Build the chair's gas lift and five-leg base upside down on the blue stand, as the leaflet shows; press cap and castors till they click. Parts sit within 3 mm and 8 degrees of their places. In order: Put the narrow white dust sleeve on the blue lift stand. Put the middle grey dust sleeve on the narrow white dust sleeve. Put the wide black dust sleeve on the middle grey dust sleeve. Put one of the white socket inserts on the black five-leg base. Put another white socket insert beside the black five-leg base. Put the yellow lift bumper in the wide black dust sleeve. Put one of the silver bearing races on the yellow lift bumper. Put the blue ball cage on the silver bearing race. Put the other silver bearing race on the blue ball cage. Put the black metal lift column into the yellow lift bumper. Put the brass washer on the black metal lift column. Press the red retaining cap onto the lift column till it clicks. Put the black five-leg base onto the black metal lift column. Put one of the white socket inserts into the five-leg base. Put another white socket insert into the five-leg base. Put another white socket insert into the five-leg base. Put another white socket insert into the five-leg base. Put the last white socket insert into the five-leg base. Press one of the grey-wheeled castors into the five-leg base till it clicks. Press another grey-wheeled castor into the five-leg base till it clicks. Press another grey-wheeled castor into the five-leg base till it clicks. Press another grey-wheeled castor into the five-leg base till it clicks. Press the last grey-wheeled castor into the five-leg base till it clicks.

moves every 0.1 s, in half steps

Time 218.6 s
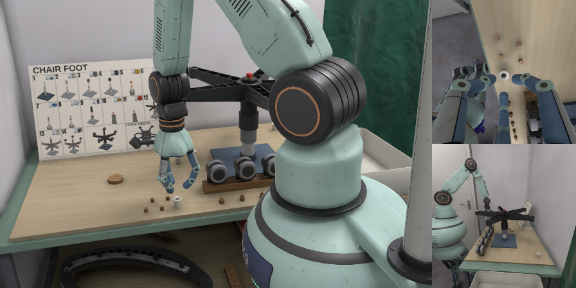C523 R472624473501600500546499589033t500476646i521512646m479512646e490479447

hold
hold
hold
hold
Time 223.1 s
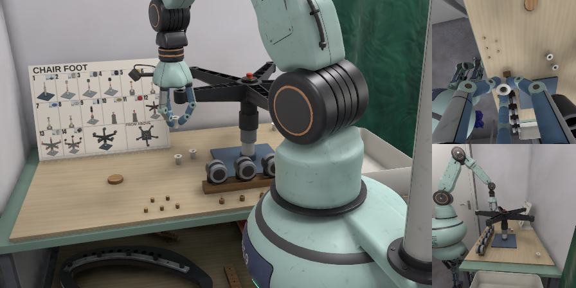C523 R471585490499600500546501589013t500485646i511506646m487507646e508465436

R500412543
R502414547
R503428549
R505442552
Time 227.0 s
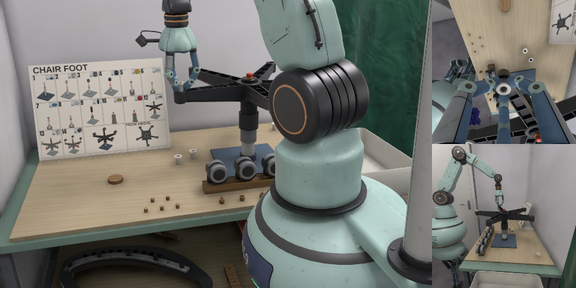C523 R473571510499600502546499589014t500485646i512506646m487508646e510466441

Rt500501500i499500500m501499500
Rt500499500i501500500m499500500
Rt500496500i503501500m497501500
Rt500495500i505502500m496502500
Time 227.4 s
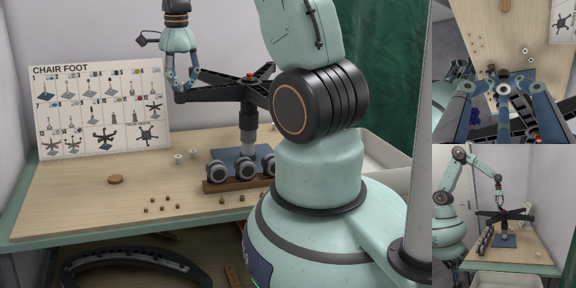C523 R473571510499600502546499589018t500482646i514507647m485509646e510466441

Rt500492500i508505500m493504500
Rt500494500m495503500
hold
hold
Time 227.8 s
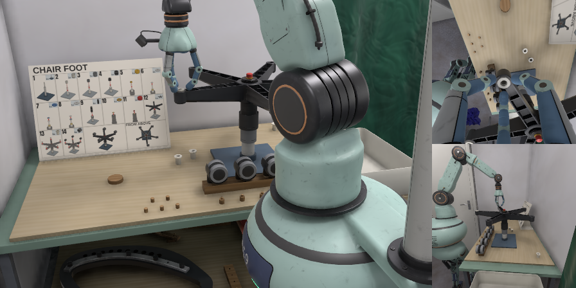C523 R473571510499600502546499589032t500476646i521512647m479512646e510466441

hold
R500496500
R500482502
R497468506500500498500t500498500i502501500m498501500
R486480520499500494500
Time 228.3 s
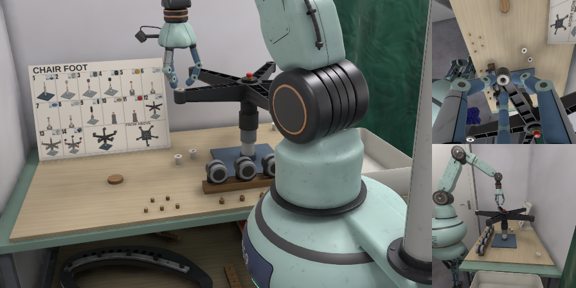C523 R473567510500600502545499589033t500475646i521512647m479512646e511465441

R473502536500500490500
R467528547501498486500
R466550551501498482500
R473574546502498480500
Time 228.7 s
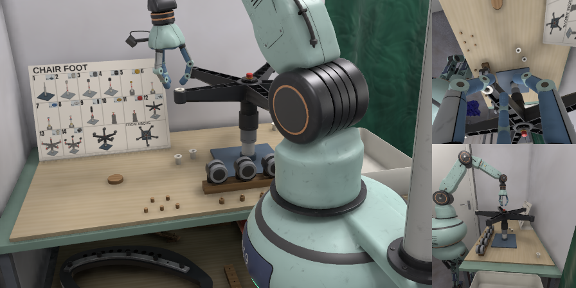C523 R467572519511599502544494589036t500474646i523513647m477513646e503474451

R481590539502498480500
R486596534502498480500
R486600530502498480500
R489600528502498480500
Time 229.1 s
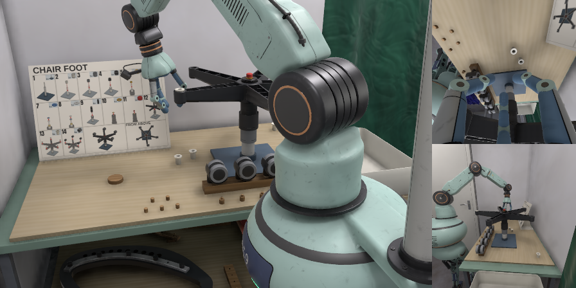C523 R464593527526596502542487590037t500474646i523513647m477513646e491490463

R489600526504498480500
R491596525503498482500
R491588525501498484500
R494576521501498486500
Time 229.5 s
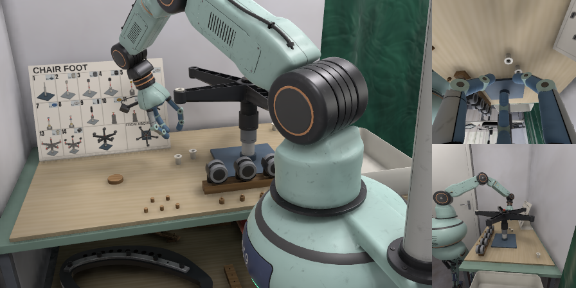C523 R462614533540592503538480590037t500474646i523513647m477513646e482510472

R497564516502500490500
R504550509501500494500
R509536504
R508518501
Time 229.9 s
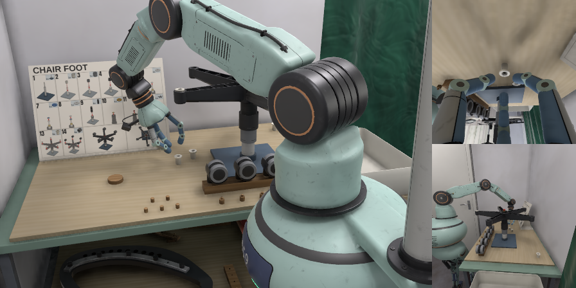C523 R463625535545589503537478590037t500474646i523513647m477513646e479521475

R502504500502500498500
hold
R500500500500500500500
R502502500
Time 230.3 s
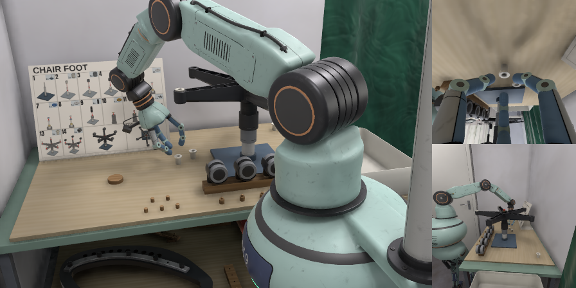C523 R463626535545589504537477590037t500474646i523513647m477513646e479522475

R506510501
R510520502
R512526502
R514528501
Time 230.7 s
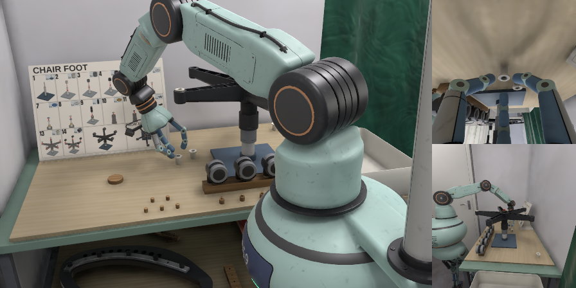C523 R465630536545589504537477590037t500474646i523513647m477513646e480523476

R512526500
R510522502
R508516501
R506512499
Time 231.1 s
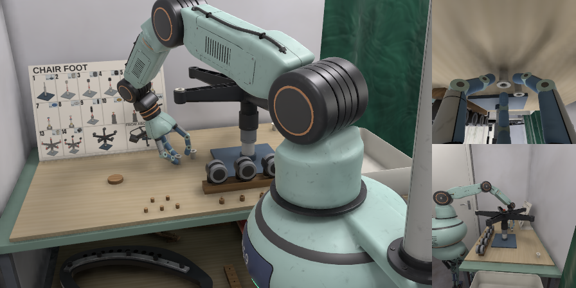C523 R467634536545589504537477590037t500474646i523513647m477513646e480526478

hold
hold
R500500500t500505500i494497500m505497500
Rt500502500i498499499m502499499
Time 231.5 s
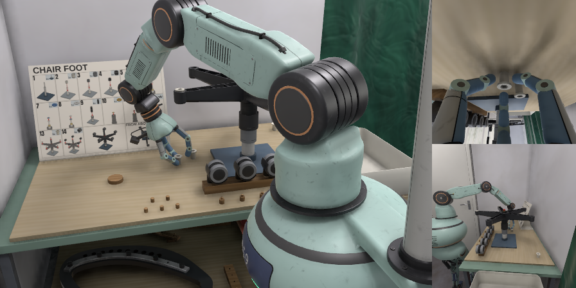C523 R468635536545589504537477590032t500476646i521512647m479512647e480526478

Rt500504499i493497498m506497498
Rt500504500i495498500m504498500
Ri497498501m503499501
Rt500503501i498498501m502499501
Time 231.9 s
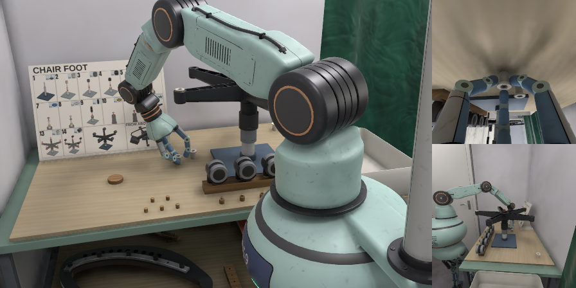C523 R468635536545589504537477590023t500480646i516510647m483510646e480526478

Rt500504500i497498500m503498500
Rt500501500i498499499m501499500
Rt500504498i494497497m505497497
Rt500506497i491494495m508496496
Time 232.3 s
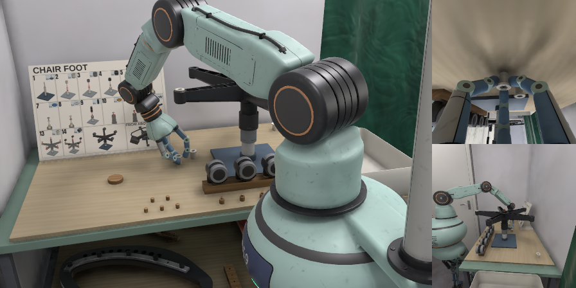C523 R468635536545589504537477590019t500482646i514509646m485508646e480526478

Ri492495496
Ri494495497m505497498
Rt500504499i496495498m502498500
Rt500503499i497496498m500499500
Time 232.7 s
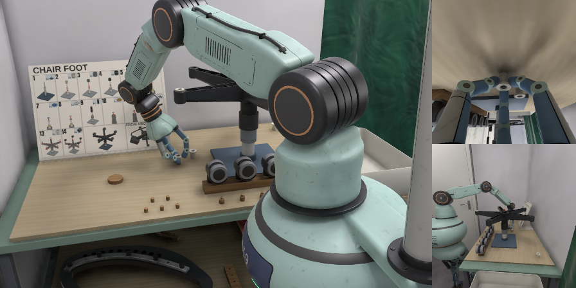C523 R468635536545589504537477590016t500483646i513508646m488507645e480526478

Rm501499500
R500496500i497496498
R500480502500498500500m502499499
R501460504
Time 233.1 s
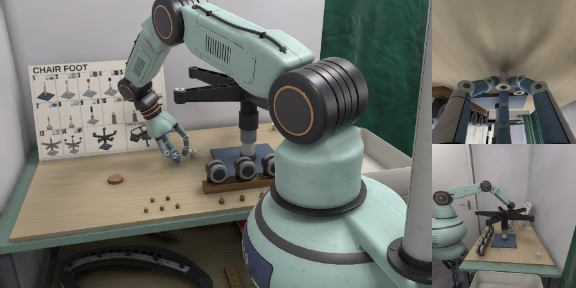C523 R468632536545589504536477591016t500482646i513508646m487507645e480524477

R504440513500494502500
R506426521497488504500
R509416530497486504500
R509410538500484502500
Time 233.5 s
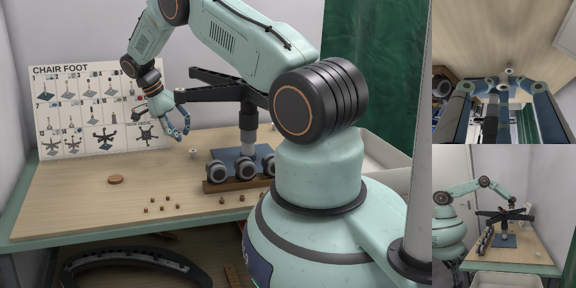C523 R469615542542590507528479594016t500482646i514508646m487507645e484514476

R509406540500482502500i497495498
R509406538500482502500
R509408538500482502500
R509408540500482502500
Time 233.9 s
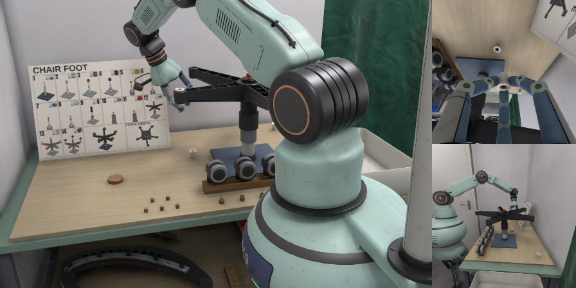C523 R471595551539591513515480597016t500482646i514508646m487507645e489505475

R511408541500482502500
R511410541500482502500
R514412545500480502500
R518416548500480502500
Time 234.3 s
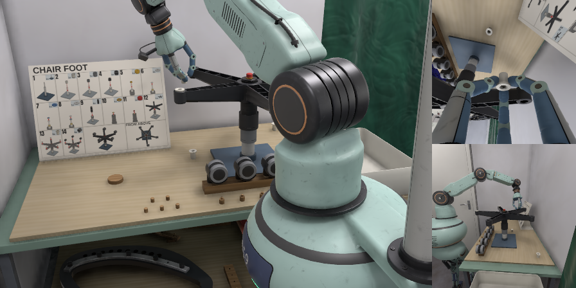C523 R473575560535592518501480598016t500482646i514508646m487507645e494501475

R519428550500484500500
R521442553500486500500
R522460549502486500500t500505498i496495498m502498499
R520474544502488500500i496494497m503497498
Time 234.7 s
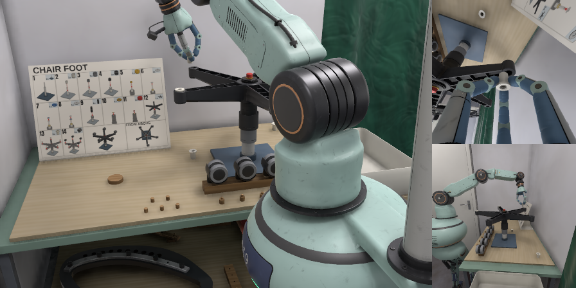C523 R478563572532592522490480598016t500482646i514508646m488507645e498505480

R513496531500492500500t500506497i495494497
R507514518
R501514506
Rt500504498i497496498m500499500
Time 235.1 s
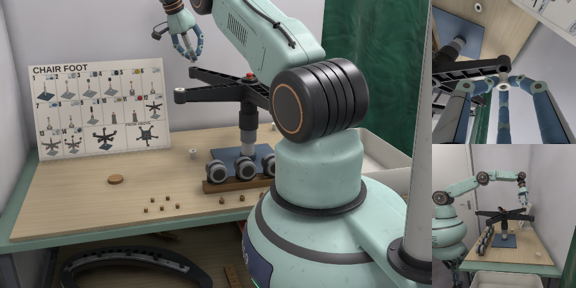C523 R479565575532592522488481597015t500483646i514507646m488506645e499510483

R500500500
hold
R500502500502500500500i496496498
R500506500502500502500
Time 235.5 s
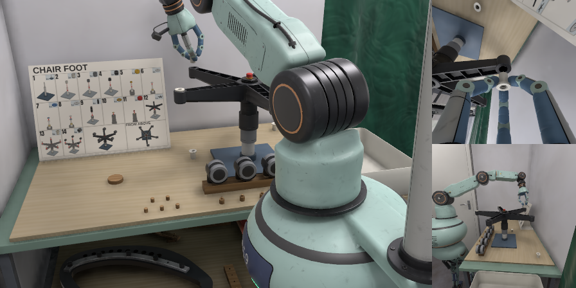C523 R479565575531592523488480597016t500482646i514507646m487507645e499509483

R502508500501500504500
R502510500
R502510500
R500510500
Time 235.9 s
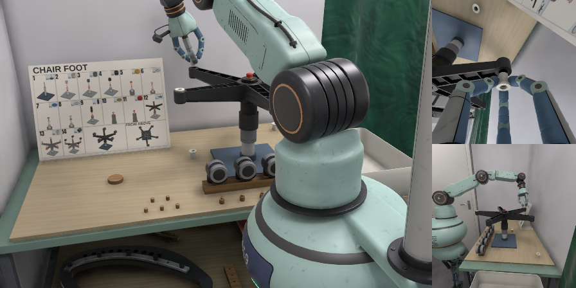C523 R479567575530593524488479597016t500482646i514508646m487507645e499507482

R500510500
R500510500
R500510500
R500510500
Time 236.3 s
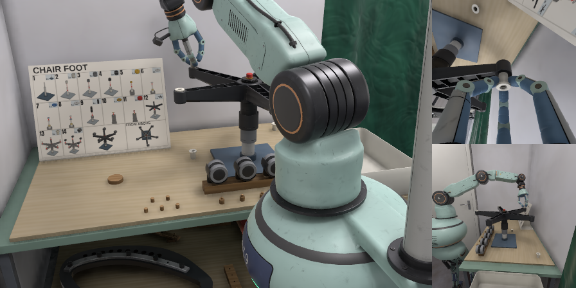C523 R479569575530593524488479597016t500482646i514508646m487507645e499507482

R500510500
hold
hold
hold
Rt500502500i498498499m501500500
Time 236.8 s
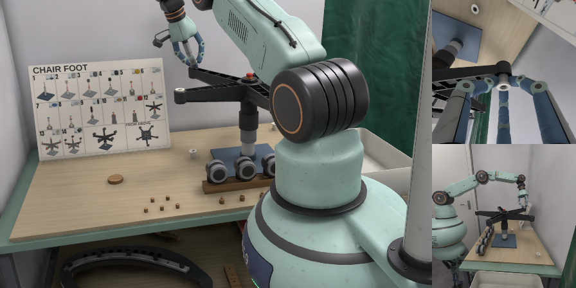C523 R479570575530593524488479597016t500482646i514508646m487507645e499507482

Rt500501500i499500500m501500500
Rt500498500i502501500m498501500
Rt500496500i504502500m496502500
Rt500492500i508504500m492504500
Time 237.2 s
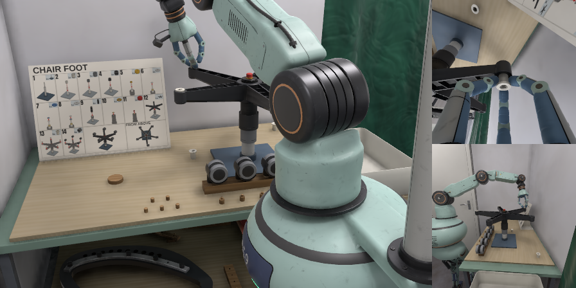C523 R479570575530593524488479597020t500480646i516509646m486508645e499507482

Rt500492500m492505501
Rt500496500
hold
R496492497
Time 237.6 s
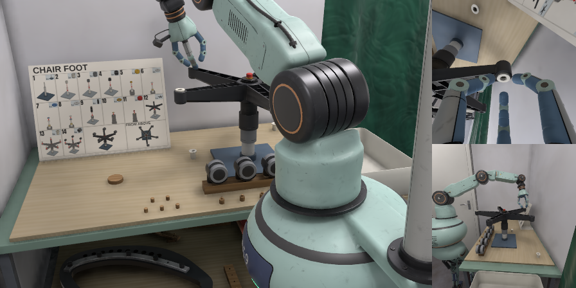C523 R479570575530593524488479597035t500474646i522513647m479512646e499507482

R487476492
R480476478500500502500t500501500i497499499m502499500
R477494461497500506500t500504499i493496497m506497498
R477516447495500507500t500501500i498499499m501500500
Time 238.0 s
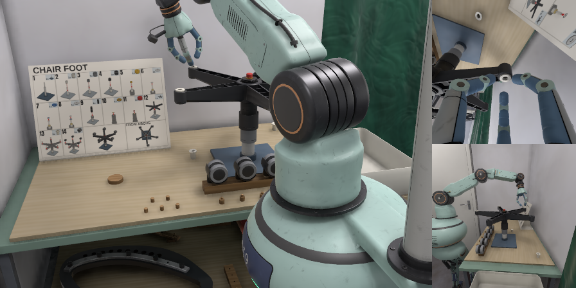C523 R475567570528593523489480597032t500475646i520512646m480511646e498502479

R479538437492502511500t500503499i495497498m504498498
R483560438490502512500t500500501i501500501m500500501
R488578445489502514500t500503499i497498499m504497499
R498588455489502514500t500499501i504502502m497502502
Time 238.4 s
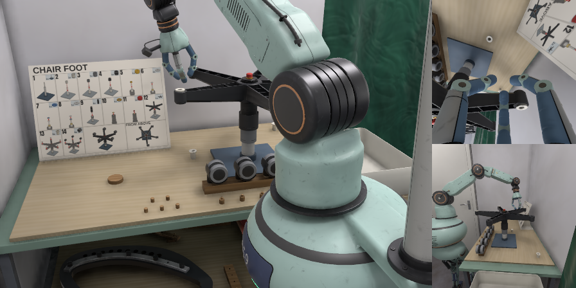C523 R472579557520597516491485599027t500477646i518510645m482510645e498494473

R506594465489502514500
R511596472489502514500
R514598476489500514500
R518596481489500514500
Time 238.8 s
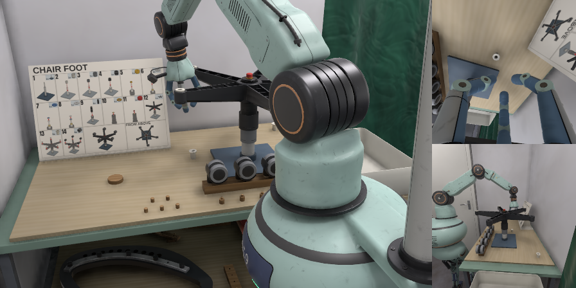C523 R474601549510599508494492600032t500476646i521512646m480512647e499496475

R519588485490502512500
R517580485490502510500
R512568488492500511500
R508554491
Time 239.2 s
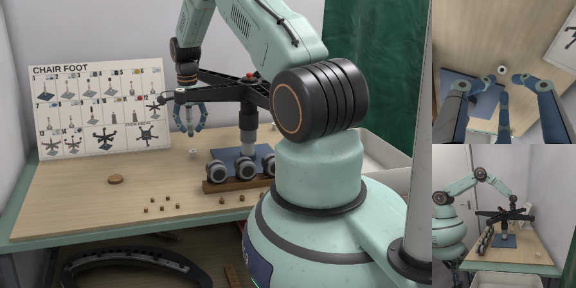C523 R477619546502600501495499600032t500476646i521512646m479512647e501503481

R505546495497500504500
R502530498
R500512500
hold
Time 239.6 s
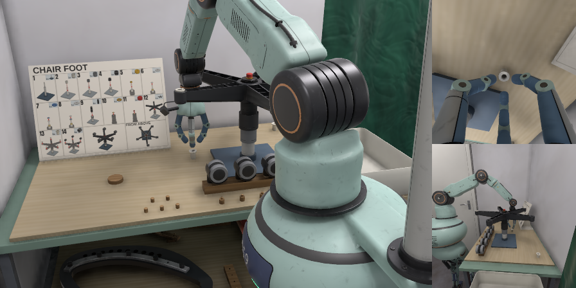C523 R478625545500600500495500600032t500476646i521512646m479512647e501507483

hold
hold
R500512500
R500524500
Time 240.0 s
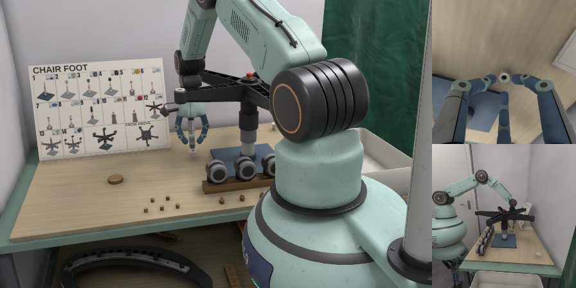C523 R478627545500600500495500600032t500476646i521512646m479512647e501507483

R500530500
R500530502
R500528500
R500524498
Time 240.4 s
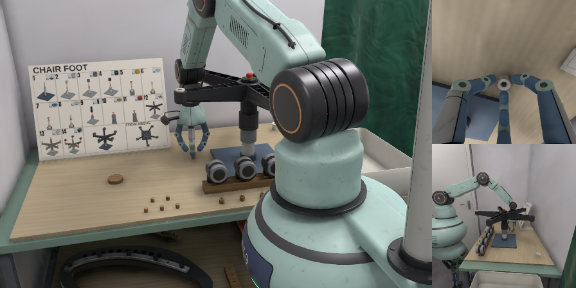C523 R478634545500600499495501600032t500476646i521512646m479512647e500512485

R500518500
R500514500
hold
hold
